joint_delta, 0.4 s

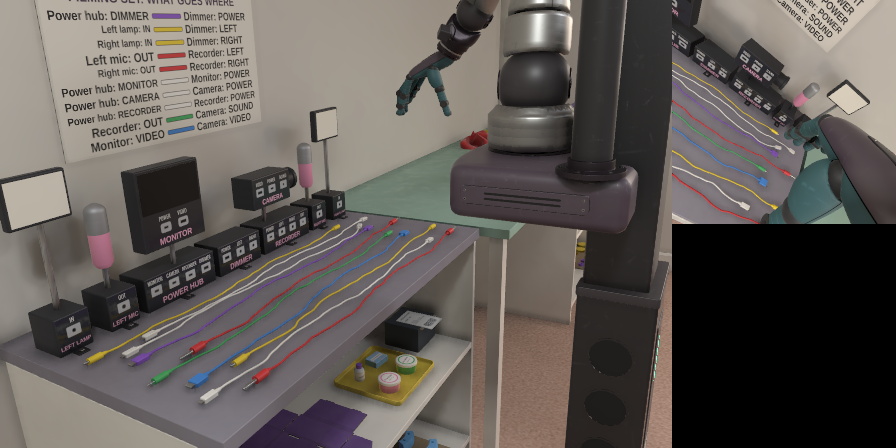R joints 79 13 27 116 42 36 -84, 378 -268 356, 0 0 -100, 100 0 0, 96, tips 15 -12 123, 21 106 124, 4 106 125, -13 107 122, -28 104 102. Torso joints 802. Base. Camera -195 988 519, 53 -80 -30, -84 -54 -5

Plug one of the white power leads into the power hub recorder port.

R499511500505506488488500 T470 B500500500
